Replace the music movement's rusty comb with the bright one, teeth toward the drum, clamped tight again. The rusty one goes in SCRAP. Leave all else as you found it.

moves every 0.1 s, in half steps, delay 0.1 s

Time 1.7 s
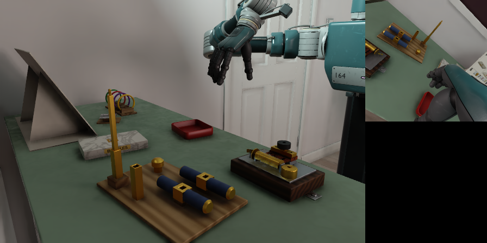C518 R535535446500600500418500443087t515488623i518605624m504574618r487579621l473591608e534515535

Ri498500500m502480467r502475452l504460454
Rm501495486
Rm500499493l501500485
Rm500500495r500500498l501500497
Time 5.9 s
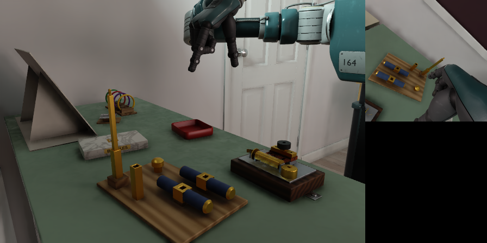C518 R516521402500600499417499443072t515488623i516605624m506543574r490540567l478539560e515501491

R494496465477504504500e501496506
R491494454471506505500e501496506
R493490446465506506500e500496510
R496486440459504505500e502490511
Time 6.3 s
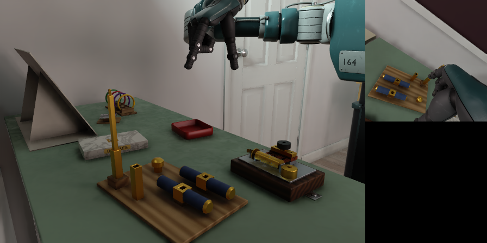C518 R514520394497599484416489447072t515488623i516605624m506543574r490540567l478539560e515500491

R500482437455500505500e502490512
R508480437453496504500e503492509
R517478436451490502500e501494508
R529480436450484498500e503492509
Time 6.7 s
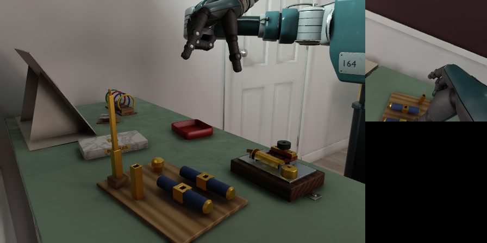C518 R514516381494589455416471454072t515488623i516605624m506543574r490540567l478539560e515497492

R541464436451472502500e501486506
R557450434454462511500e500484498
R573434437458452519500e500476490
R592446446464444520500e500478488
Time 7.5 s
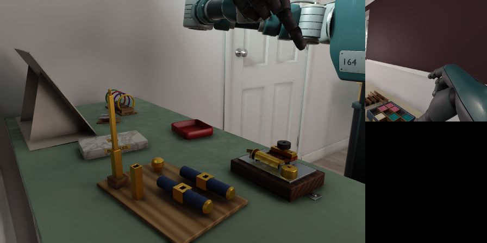C518 R542500358526557422457435438072t515488623i516605624m506543574r490540567l478539560e515489489

R591532523507436542500
R571548536515440547500e505470497
R553562545520444548500e507466495
R534578554528450549500e507470495
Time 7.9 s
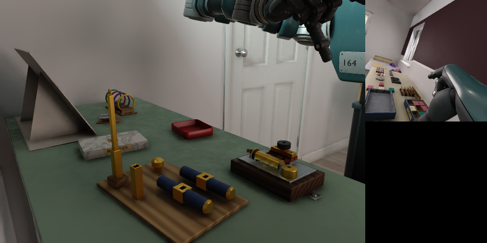C518 R561506363542568440505432427072t515488623i516605624m506543574r490540567l478539560e516482487

R515580557531456548500e507474495
R495576558533464544500e507474495
R482570558536470542500e507476495
R473560554534478538500e507478495
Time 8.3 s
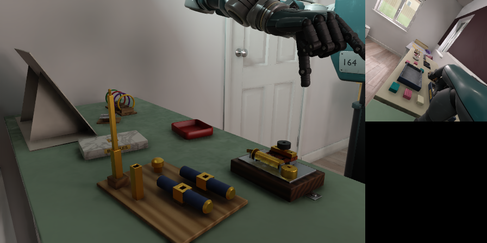C518 R564523376530590468547457423072t515488623i516605624m506543574r490540567l478539560e518476486

R468550549531484533500e507480497
R469540543526488529500e507482497
R472528536522490524500e506482499
R477520527517494519500e504488499
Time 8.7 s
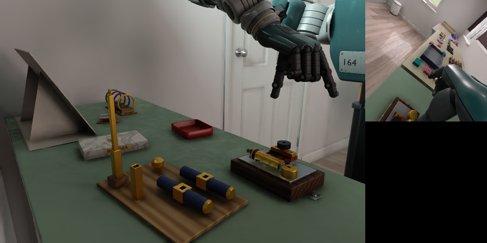C518 R556534387510599491564487424072t515488623i516605624m506543574r490540567l478539560e519472486

R485512518512496514500
R494506509
hold
hold
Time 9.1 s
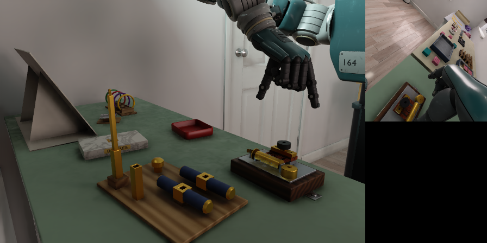C518 R552538392500600500567500426072t515488623i516605624m506543574r490540567l478539560e520469485

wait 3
R506498499
hold
hold
R504500499
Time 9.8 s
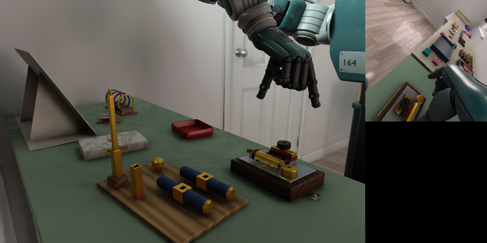C518 R552537392500600500567500426072t515488623i516605624m506543574r490540567l478539560e520469485

hold
Rt500502501i500498501
R504512501t500507501i499493501
R504528501t500512501i499489501
R504538501t500514501i500488501
R504540501i500487500
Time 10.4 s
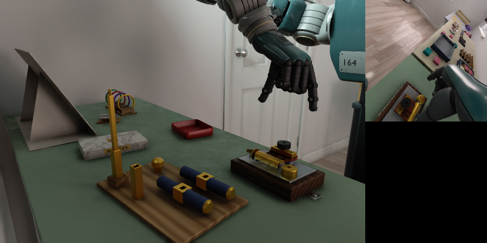C518 R552540392500600500567500426063t515493624i515598625m506543574r490540567l478539560e520470485

R504538501i500487500
R504538501t500503498i500488500
R504536501t500507499i500495500
R504534501t500511500i500495500
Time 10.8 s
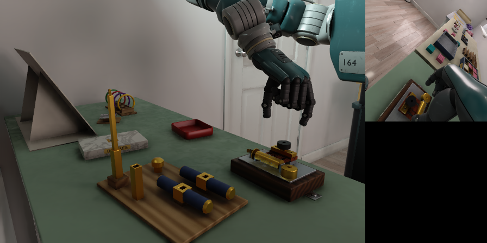C518 R553548392500600500567500426044t515504625i515582625m506543574r490540567l478539560e518473483

R504522501t500506500i500499500
Rt500511499i501486498m500500499r500501498l501500498
Rt500499500i500498500m500500501r500500499l501500499
Rt500503500i500497500
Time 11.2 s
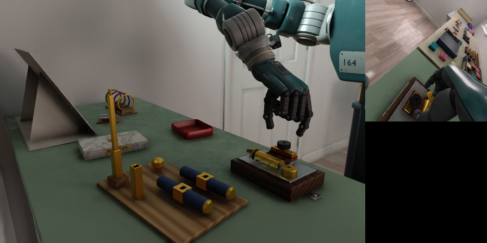C518 R553553392500600500567500426031t515514624i515577625m506543574r490540566l478539560e518475482

Ri500501500m500500501r500500501
Rt501512499i501489499m500500498r500500499l500500499
Rt500503500i499500500m500500499r500500501l500500501
Rt500509499i500493499m500500499r500500499l500501500
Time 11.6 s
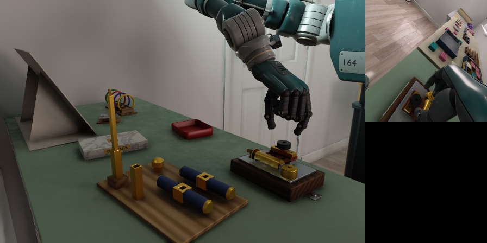C518 R553553392500600500567500426024t515518624i516572625m506543574r490540566l479539559e518475482

Rt499497501i499506501m500500501r500500501l500500501
hold
hold
Rt500498500
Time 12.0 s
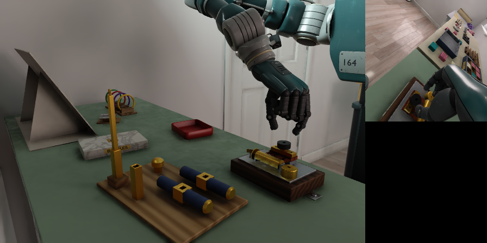C518 R553553392500600500567500426022t515521625i515572625m506543574r490540566l479539560e518475482

R502502498
R501514496502500500500
R501528496
R501534496
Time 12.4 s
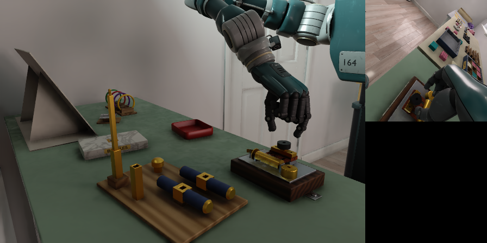C518 R553554392500600500567500426024t515519625i515574626m506543574r490540566l479539560e517475482

R502530498t500504500i500497500
R502524498t500509500i500491500
R502522500t500504500i500495500
R502514500t501508498i501492498m500500499r500500499l500500499
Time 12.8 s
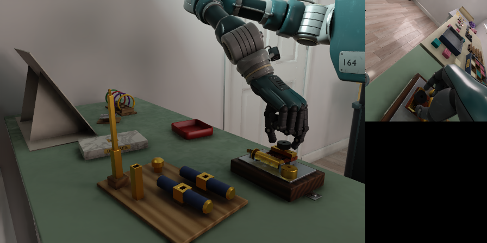C518 R552560392500600501567500426017t515524625i515569626m506543574r490540566l479539560e516478479

Rt500503500i500496500m500501500r500501500l501500500
Rt500504500i500498500
Rt500501500i500498500
R504500501500496500500t501509498i502490497m500500498r500500498l500500498
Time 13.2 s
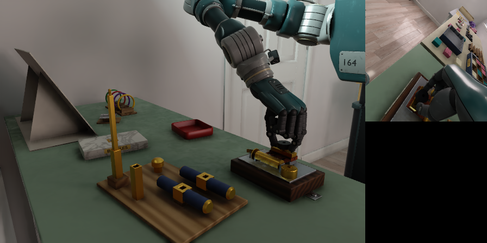C518 R552561392500600500567500426013t515527625i515567626m506544574r490541566l479539560e516479479

R504500499500478500500t502518494i503480493m500500497r500500497
R504500499500454500500t503526490i504473489m500500497l501500497
R504500499502426500500t502523492i503476491m500500497r500500497l501500497
R507500497502402500500t501517495i503482495m500500497r500500497
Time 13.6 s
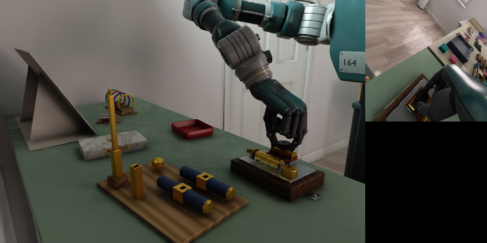C518 R552562392500600500582500442010t516529624i515565625m506544571r490540563l479539557e515483478

R509500497500390500500t499510497i502487496m500500497l500500498
R508500499500388500500t500513496i503486496m500500497r500500497l500500498
R508500499500386500500t500517495i503483495m500500497l500500498
R508500499500386500500t500520494i503481494m500500497r500501497l500501498e523502398
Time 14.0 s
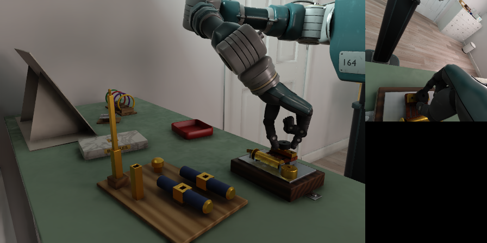C518 R553562391500600500599500514011t516528624i516565625m506544567r490540560l479539554e515491462

R508500501502386500500t501523492i503478492m500500497r500501497l500501498e527494407
R508500501502388502500t501526491i504476491m500500497
R508500503502386502500t502528489i505474489m500501498r500501498l500501499
R506500503500386502500l500501499
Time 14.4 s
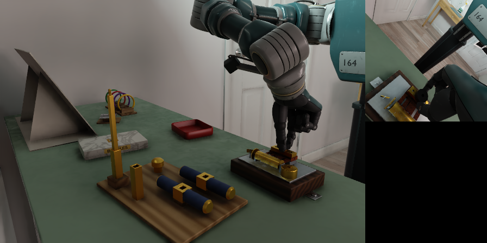C518 R554562391501600500560499580010t516529624i517564625m506544564r490541557l479540552e520491444

R504500503500386502500r499501499
R504500503500388502500r499501499l500501499e525478460
R502500502500386502500e528448468
R502500502500386502500
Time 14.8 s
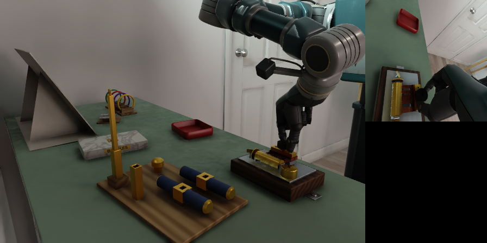C518 R554562392501600501485499599009t516530623i515564625m506545563r490542556l478541551e525488434

R500500502500386502500e515454494
R500500502498386502500t500525491i505472489r500501500
R498500500498386502500
R498500498498386502500
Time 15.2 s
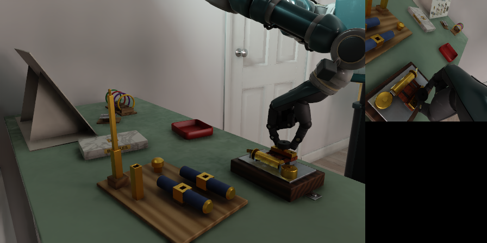C518 R554561393500600501419500559009t516531623i515565625m506545563r490543556l478542551e528479432

R498500498500386500500e479484551
R500500498498386500500
R501502496498386500500
R501500496498384500500t506525491i504472488
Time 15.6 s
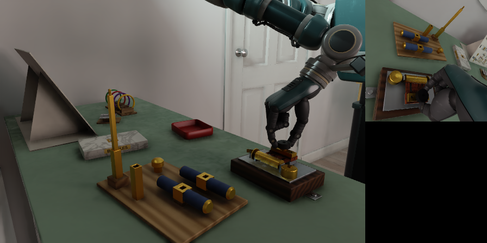C518 R553561393500600501401500484009t512531623i516565625m506545563r490543556l478542551e524475442

R501500496500384498500e477478616
R503500496500386498500
R505500497498386498500t509526490
R504500499498388498500e502480596
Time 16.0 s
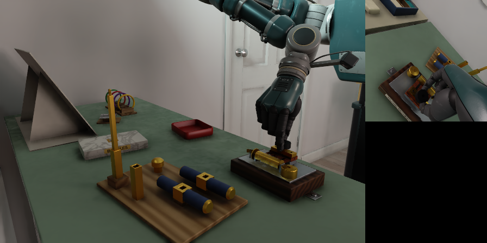C518 R552561393500600502442501419009t510531623i519563625m506545563r490543556l478542551e520471463

R504500499500400498500t512526490e507480566
R506500499500420500500t509521493i500477491e506488539
R508500499498460498500t502509498i499491498e493516529
R508500501498500498500t498500500i501500500e486540522
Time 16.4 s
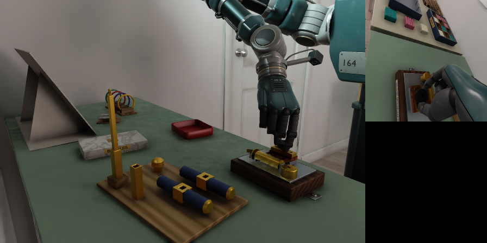C518 R552561392499600501502501400009t513530624i519563625m506545563r490543556l478542551e520467477

R508502503500544498500t497500499i501501500
R507502505500576500500t499499500i501502500
R508500503500602500500t500498500
R508500501500614500500t501494500i500504500m500500501r500499501l500500501e496526402
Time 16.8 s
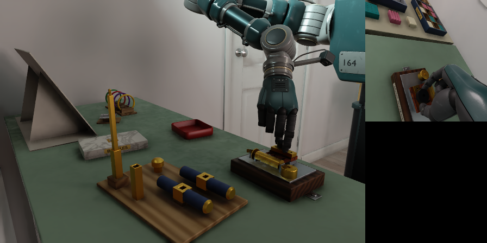C518 R552561393500600501468501405013t509528624i520567626m506545563r490543556l478542551e517477478

R506500501500620500500t503492500i499507499m500499505r500498504l500498504e508516378
R508500501500620502500t504494501i497508500m500500506r500499503l500499503
R508498501500620502500i496504500m500500506r500498506l501498505e529510375
R508498501502620502500i497500500m500500506r500499504l501500503e535502386
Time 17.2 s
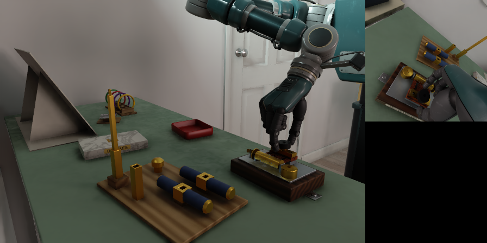C518 R553561393501600500409501459023t513521624i518575625m506545568r490542559l478540554e517481457

R506498499502620502500t501500500m500499505l500500503e534508406
R506500499502620502500t501500500r500500502l500500502e535502423
R506500499500620500500r500500502e536484439
R504498499500620500500m500500501r500500502e529478458
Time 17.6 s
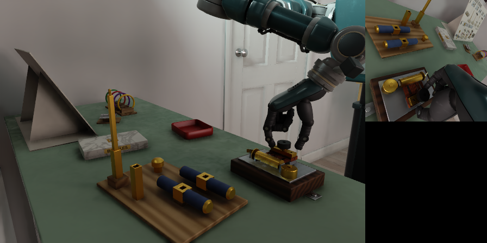C518 R553562393500600500408500540023t514521624i516574625m506544573r490540563l478540557e524483437

R505498497500620500500r500500502l501500501
R502498498500618500500l501500501
R502500498500618500500
R500500500500618500500l500499501
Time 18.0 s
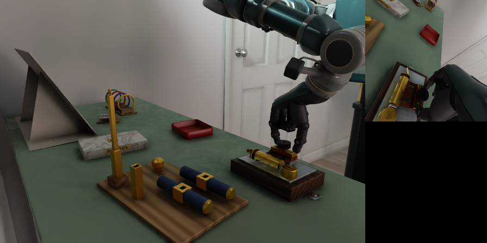C518 R554561392500600500469500595023t514521625i516574625m506544574r490540565l479540559e527482432

R500500498500618500500e478518533
R500498500500618500500
R500498500500618500500
R500500500498618500500
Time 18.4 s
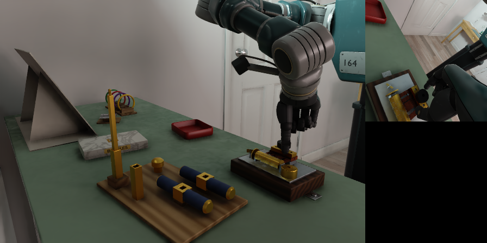C518 R553561392500600501550500587023t514521625i516574625m506544574r490540566l478539560e523486438

R500500500498616500500
R502498502500616500500
R502498502500618500500
R502500500498618500500
